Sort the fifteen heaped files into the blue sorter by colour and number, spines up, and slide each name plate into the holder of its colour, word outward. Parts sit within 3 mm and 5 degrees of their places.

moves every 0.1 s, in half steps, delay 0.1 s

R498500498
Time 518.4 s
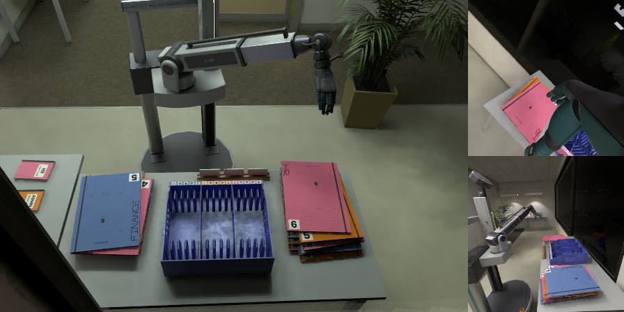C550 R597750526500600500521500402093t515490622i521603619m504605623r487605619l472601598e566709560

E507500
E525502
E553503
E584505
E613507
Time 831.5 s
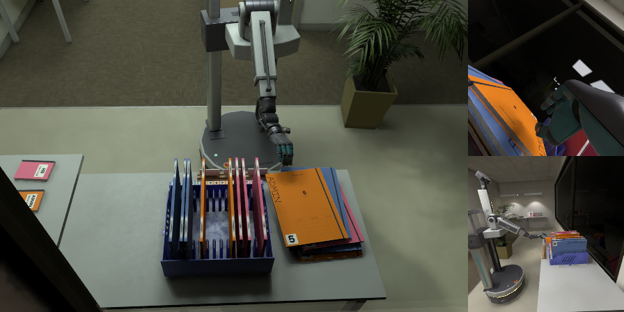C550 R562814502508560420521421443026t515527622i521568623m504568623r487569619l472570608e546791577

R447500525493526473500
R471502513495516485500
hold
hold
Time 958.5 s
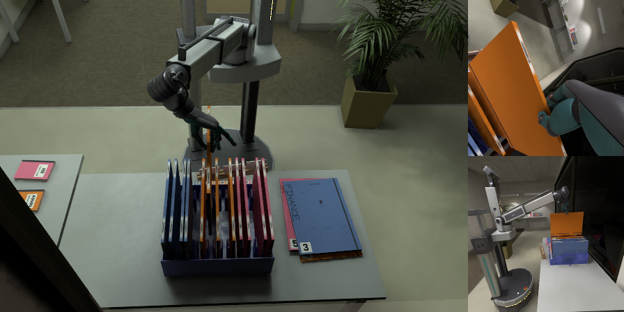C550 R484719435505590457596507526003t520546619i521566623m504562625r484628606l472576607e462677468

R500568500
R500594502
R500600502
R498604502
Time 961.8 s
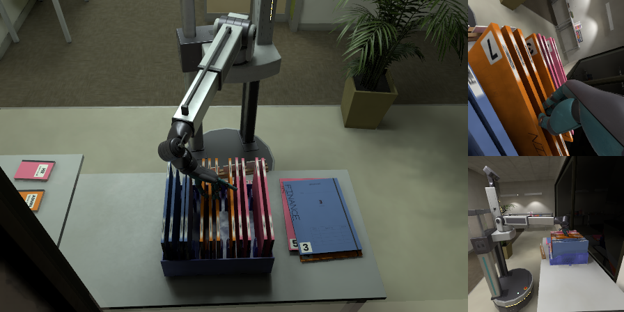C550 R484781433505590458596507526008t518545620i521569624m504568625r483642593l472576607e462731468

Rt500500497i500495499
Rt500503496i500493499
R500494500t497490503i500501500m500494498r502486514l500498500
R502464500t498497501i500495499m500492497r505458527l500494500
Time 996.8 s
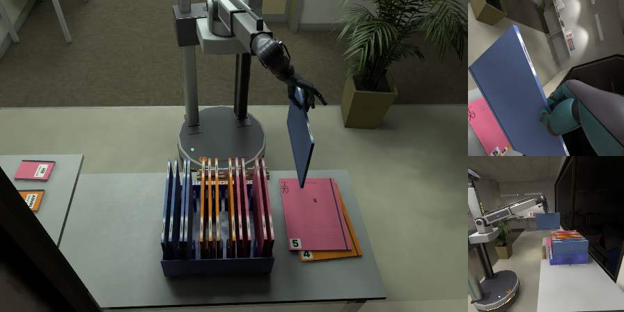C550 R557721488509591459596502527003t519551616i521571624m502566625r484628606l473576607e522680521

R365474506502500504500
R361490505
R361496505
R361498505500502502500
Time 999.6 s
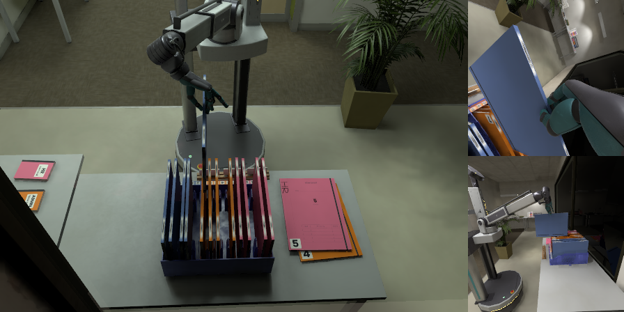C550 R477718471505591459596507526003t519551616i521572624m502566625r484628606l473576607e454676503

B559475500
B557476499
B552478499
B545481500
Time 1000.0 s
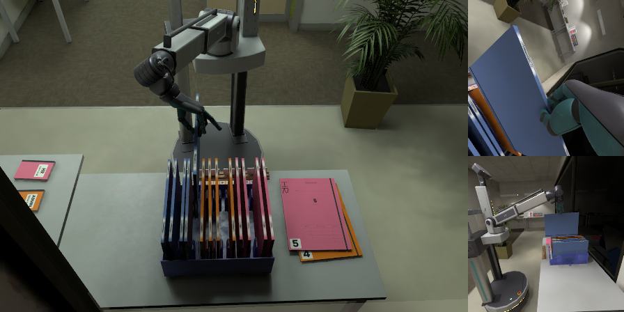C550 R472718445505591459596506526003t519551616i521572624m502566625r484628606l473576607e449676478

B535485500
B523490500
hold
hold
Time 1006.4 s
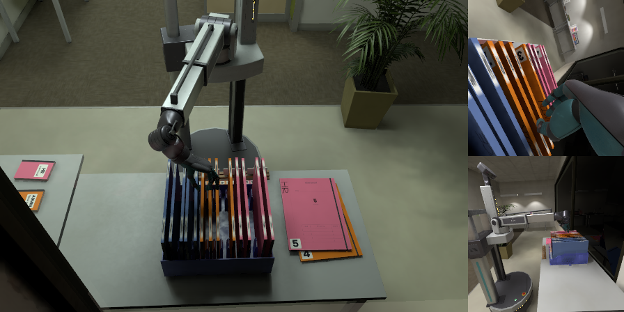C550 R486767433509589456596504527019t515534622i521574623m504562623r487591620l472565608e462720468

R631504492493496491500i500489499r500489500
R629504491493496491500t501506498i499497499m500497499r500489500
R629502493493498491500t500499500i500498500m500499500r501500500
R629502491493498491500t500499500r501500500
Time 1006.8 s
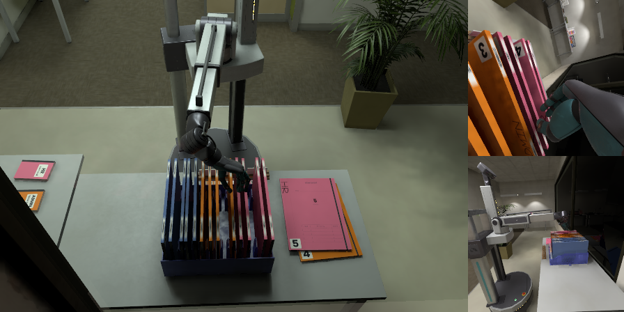C550 R513767431515587452596500529011t515536621i521564622m504560623r487578620l472563608e484723468

R629502491493496491500t501506497i500495499m500498499r500498500
R629502491493496491500t500498501i500499500m500501500r500498500
R631502492493496491500t500499501i500499500r500495500
R631504492493496491500t500504499i500497500m500499500r500493500
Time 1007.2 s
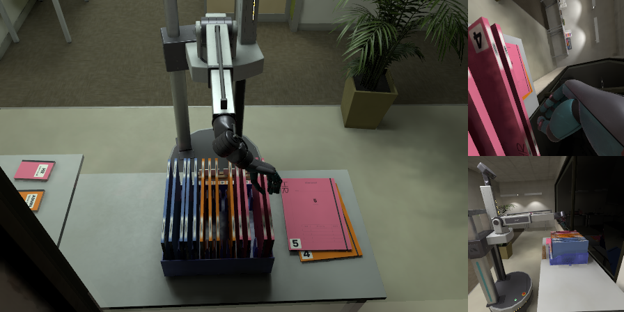C550 R541767429520583449595496531009t516537621i521562623m504560622r488577620l472563608e505725467

R627504493493498491500t501514494i499491498m500496498r500490500
R607502494493498493500t500498501i500499500m500501500r499490500
R583502495495498493500r500490500
R547500496496498496500
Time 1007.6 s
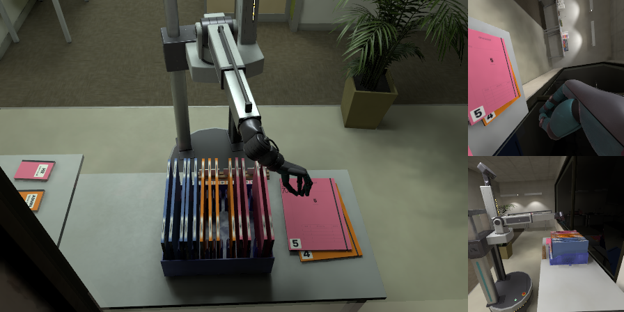C550 R566768427525580445594494533002t516541620i521558622m504559622r487567620l472563608e523727467

hold
Ri500501500
hold
hold
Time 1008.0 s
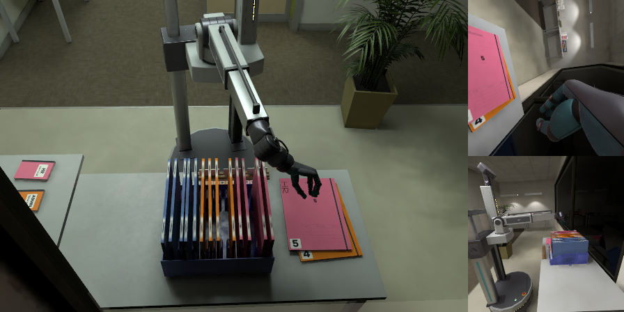C550 R570768427526579444594493534012t515534622i521561622m504561623r488561620l472563608e525728467

hold
hold
R496500498
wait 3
B502503500
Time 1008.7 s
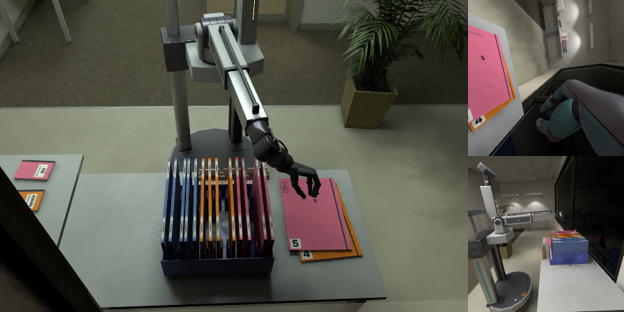C550 R569768427526579444594493534012t515534622i521561622m504561623r488561620l472563608e525728466

B507511500
B514523500
B521534500
B526543500
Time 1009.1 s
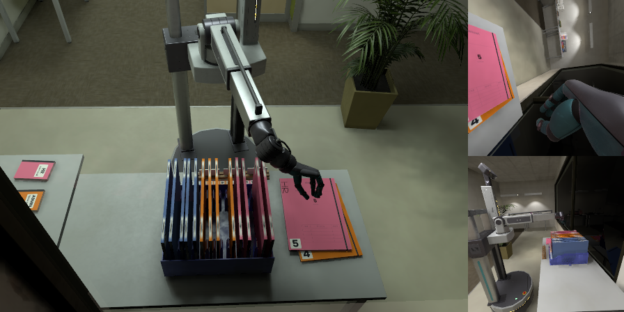C550 R576767425527579444594492534012t515534622i521561622m504561623r488561620l472563608e534728463

B530550500
B532554500
B533554500
B531551500
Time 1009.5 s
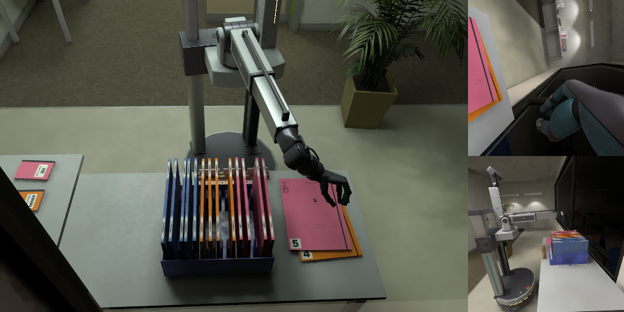C550 R600768417526579444594493534012t515534622i521561622m504561623r488561620l472563608e558728455

B527545500
B522537500
B515526500
B508513500
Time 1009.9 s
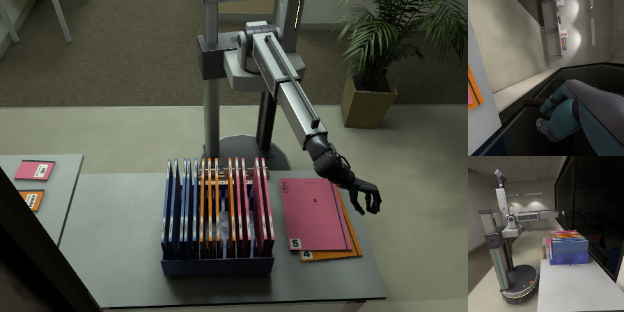C550 R620768410526579444594493534012t515534622i521561622m504561623r488561620l472563608e575728449

hold
hold
hold
hold
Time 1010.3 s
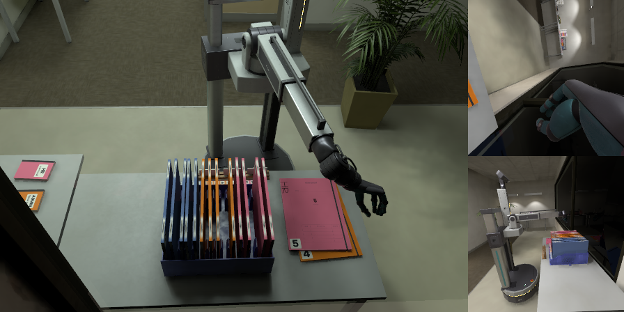C550 R621768410526579444594493534012t515534622i521561622m504561623r488561620l472563608e577728449

hold
hold
hold
hold
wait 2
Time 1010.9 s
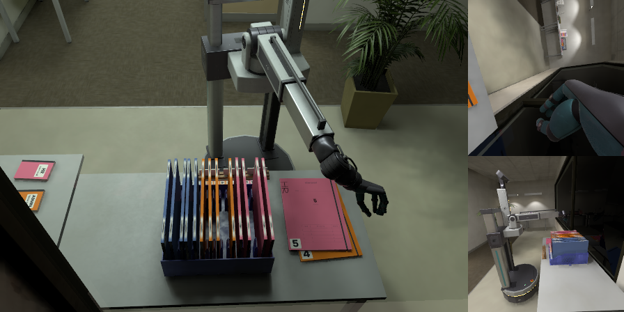C550 R621768410526579444594493534012t515534622i521561622m504561623r488561620l472563608e577728449

hold
R500500500
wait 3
R498534500t500497500i500503501m500503501r500504500l500503500
R498574500t500493500i500507501m500507501r500507500l500507500
R500608498t500490499i500510500m500510500r500509500l500510500
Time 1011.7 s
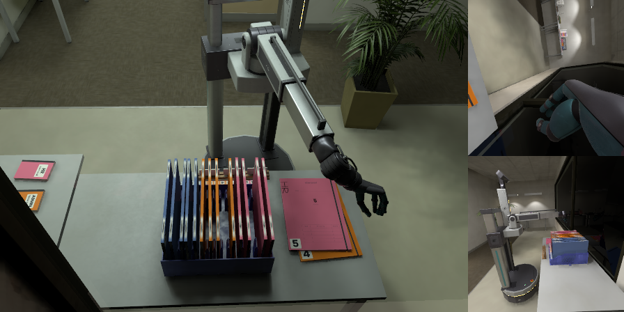C550 R621773410526579444594493534015t515533622i521562623m504563623r488563620l472565608e577734449

R500622498t500489500i500512500m500511500r500509500l501508500
R498630500t500488500i500511500m500511500r500511500l501508499
R498630500t500488500i500511499m500511500r500512500l500510498
R498630500l499509498
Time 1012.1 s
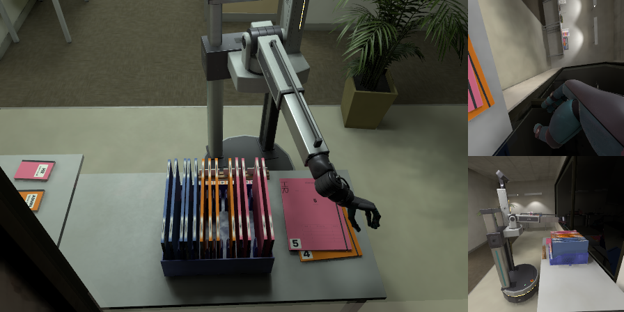C550 R622799410526579444594493534041t515520622i521576624m504576623r488575620l473576607e577757449

R500626500
R498614500
R498600502l500501500
R498582500
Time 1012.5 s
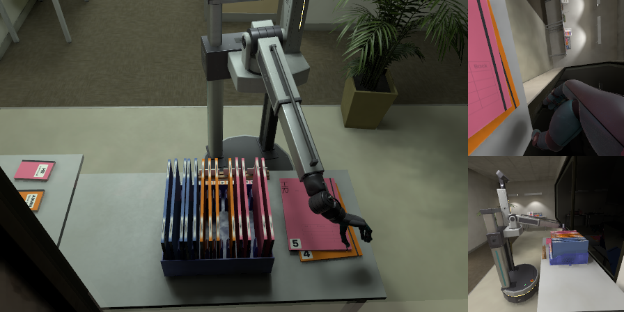C550 R621824410526579444594493534053t515513622i521582623m504582623r488582620l472583606e577779448

R498568502
R495552512
R490536525
R482520543
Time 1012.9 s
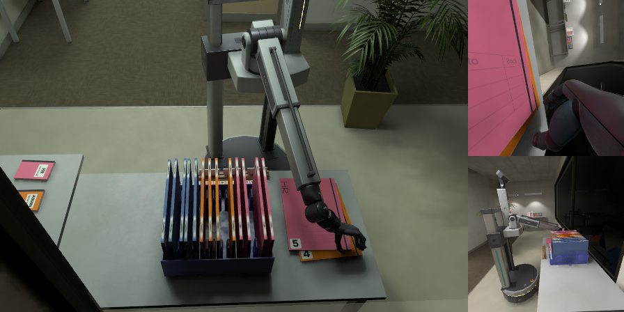C550 R621837412526579444594493534053t515513622i521582623m504582623r488582620l472584606e576789450

R477506552
R477500558
R477500560
R477500558
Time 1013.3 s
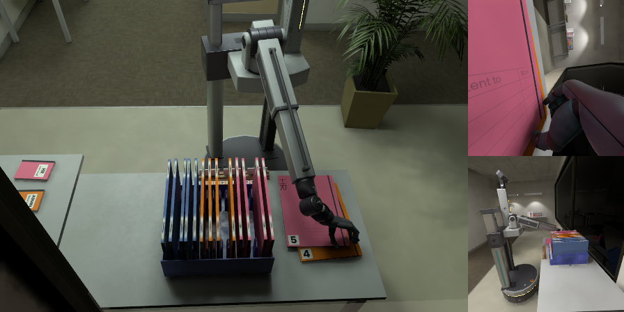C550 R617839423526579444594493534053t512513622i521582623m504582623r488582620l472584606e572789462

R477502558t505499501
R479502558
R477500558
R477502556t503500500
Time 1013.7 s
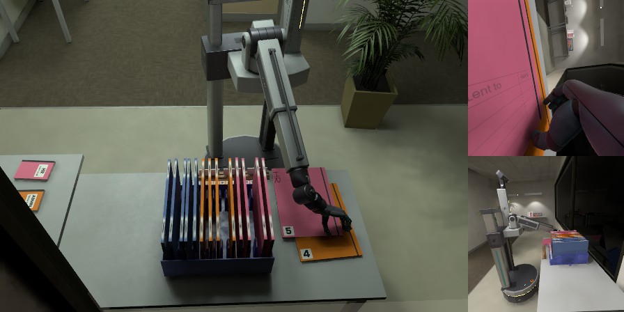C550 R612839435526579444594493534054t514513622i521582623m504582623r488582620l472584606e568788474

R480498548t504500500
R490478521t505500500
R499460494t505500500
R503468486t501500500
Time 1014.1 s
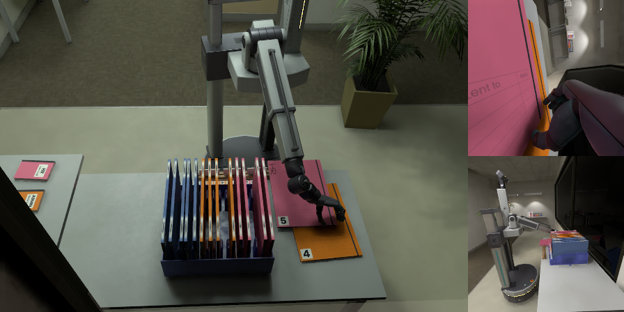C550 R609836443526579444594493534054t517513622i521582623m504582623r488582620l472584606e566784480

Rt498500500
hold
hold
R498490498505508488500t499504500i500495500m500496500r500497500l500502500
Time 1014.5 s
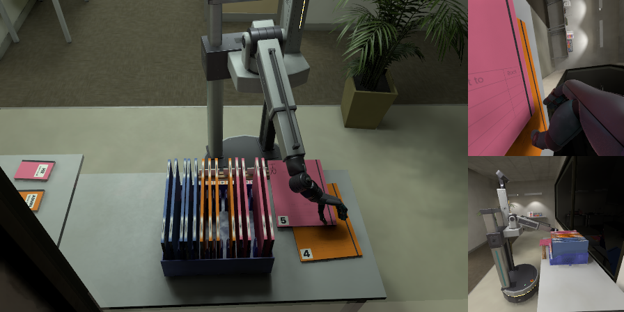C550 R610833442526579444594493534054t516513622i521582623m504582623r488582620l472584606e566783479

R496482498508518475500t499507500i500491500m500493500r500493500l500499501
R496476500511526465500t499510500i500489500m500490500r500490500l500495501
R496472500514530459500t500509500i500495500r500489500l500491502
R498470500514532457500t500507500i500496500m500494500r500494500l500490502
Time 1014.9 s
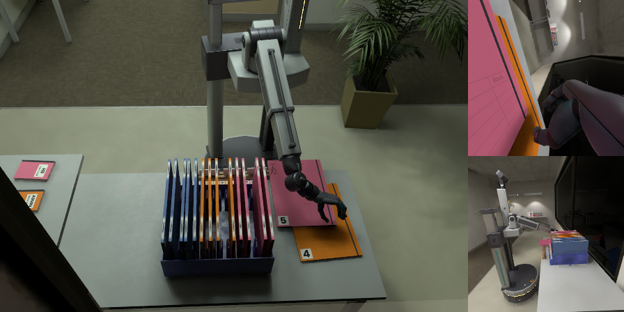C550 R609828442534576445594470516035t515522622i521572623m504573623r488572620l472580607e562785483

R496470500514532459500i500497500m500496500r500496500l501492501
R496474500513528463500t500500499i500499500l501494500
R498480498509522471500t501510497i500493499m500495499
R498490498503512484500t500502500i500499500m500499500l500499500
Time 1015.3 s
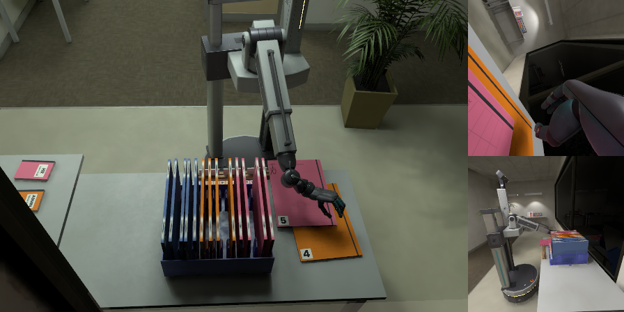C550 R609822442543571444584446495027t515526621i521569623m504568623r488569620l473571608e559788489

R498498500501504494500t500506499i500498500m500498499
Rt501512497i500495499m500497499
R500500498t500498501i500501500m500501500l500499500
R500500498
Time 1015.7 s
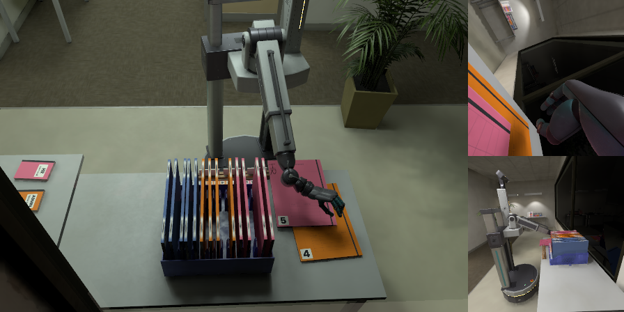C550 R609822442543570444582443493014t516536620i521564622m504565622r488569620l473571608e559789490

Ri500504501
hold
R502500498
hold
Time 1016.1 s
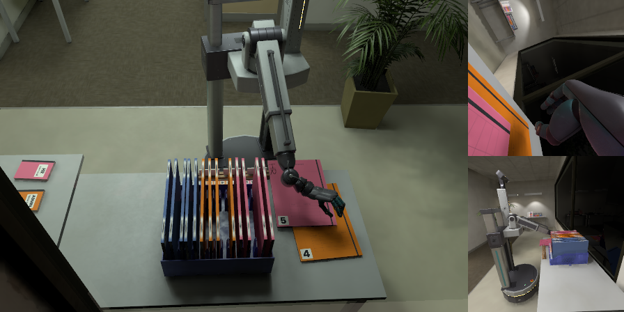C550 R610822442543570444582443493025t515528622i521568623m504568623r488569620l473570608e560789490

hold
hold
B497501500
B489501500
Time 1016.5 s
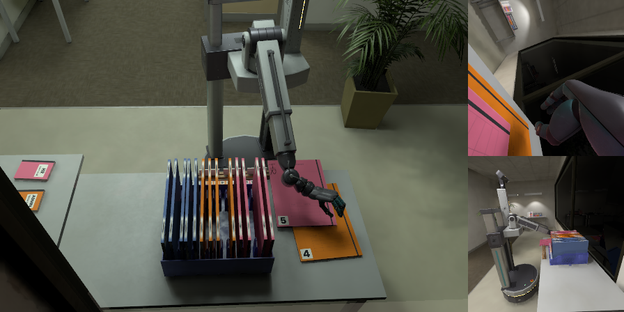C550 R610822442543570444582443493025t515528622i521568623m504568623r488569620l473570608e560789490

B478502500
R498496504500500500500 B466503500
B455503500
B446504500
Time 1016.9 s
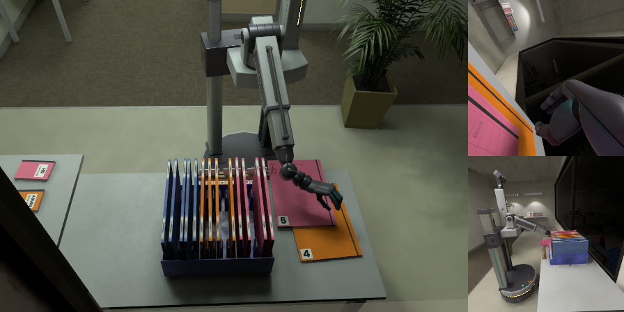C550 R608822455543570444582444493025t515528622i521568623m504568623r488569620l473570608e558789504

B439505500
B435505500
B432505500
R498500500 B433505500
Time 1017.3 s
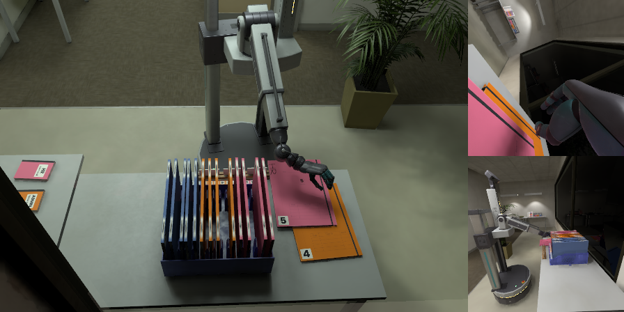C550 R604822482543570444582444493025t515528622i521568623m504568623r488569620l473570608e554789530

B436505500
B441504500
B448504500
B458503500
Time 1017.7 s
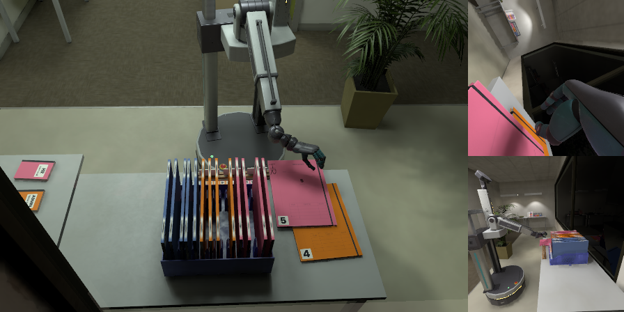C550 R600821507543570443582444493025t515528622i521568623m504568623r488569620l473570608e550789555

B468503500
B481502500
hold
hold
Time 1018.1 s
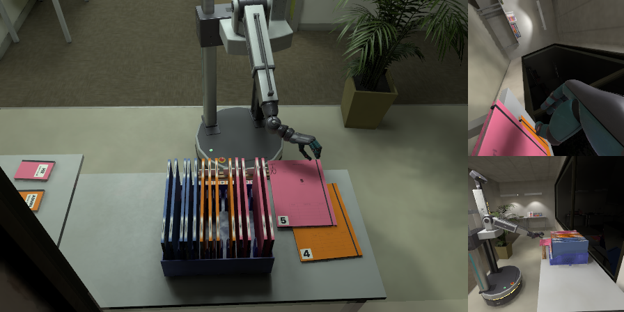C550 R599821516543570443582444493025t515528622i521568623m504568623r488569620l473570608e549789563

hold
hold
hold
hold
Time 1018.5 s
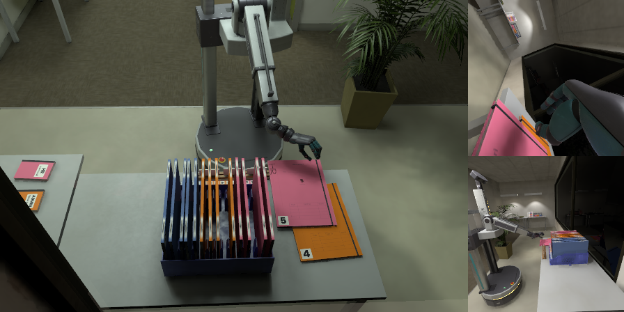C550 R599822515543570444582444493025t515528622i521568623m504568623r488569620l473570608e549789564

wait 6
R498500500
hold
hold
hold
R491504509501514492500
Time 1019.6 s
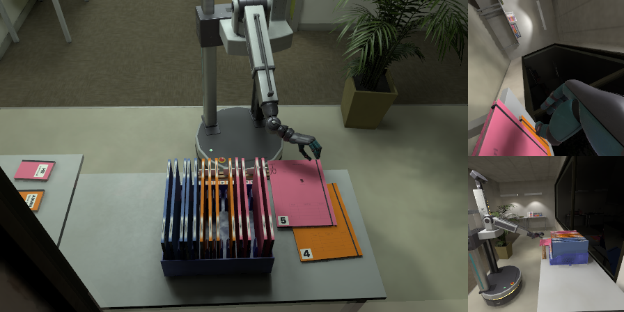C550 R599822515543570444582444493025t515528622i521568623m504568623r488569620l473570608e549789564

R482506518500530482500
R475508528500542476500
R473510534500548474500
R473512536501550472500
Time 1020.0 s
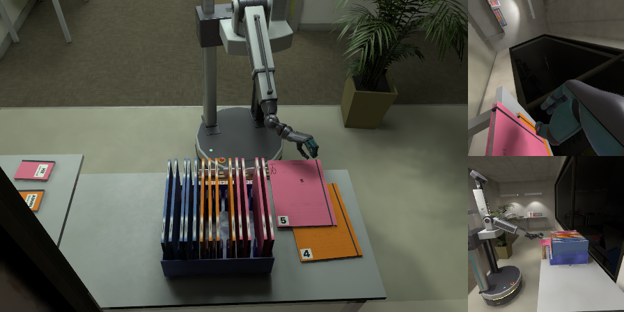C550 R595823519539565435571434476025t515528622i521568623m504568623r488569620l473570608e550794579

R473512536501552470500
R473512534501552472500
R473512534501552472500
R473512532501552472500
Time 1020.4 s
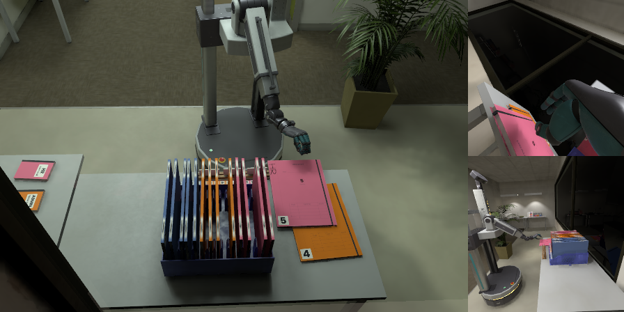C550 R589824527525559423542422454025t515528622i521568623m504568623r488569620l473570608e556801596

R473512532502552472500
R476510526502546476500
R482510520502536482500
R491506511501522490500
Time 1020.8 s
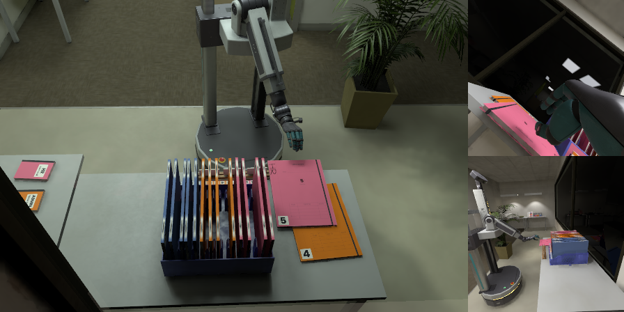C550 R583826533509556418509417445025t515528622i521568623m504568623r488569620l473570608e565804605

hold
R498500498
hold
hold
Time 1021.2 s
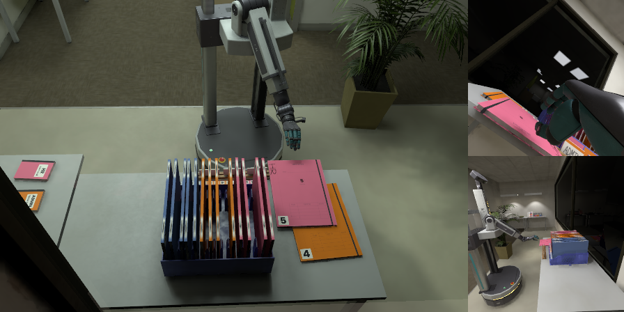C550 R582827534505556417503417444025t515528622i521568623m504568623r488569620l473570608e566805606

hold
B499496500
B496485500
B493471500
B491460500
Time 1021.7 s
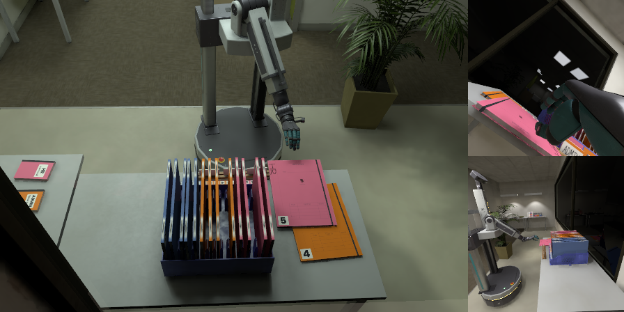C550 R578827534505556417504417444025t515528622i521568623m504568623r488569620l473570608e560804606

B491458500
B492464500
B495477500
hold
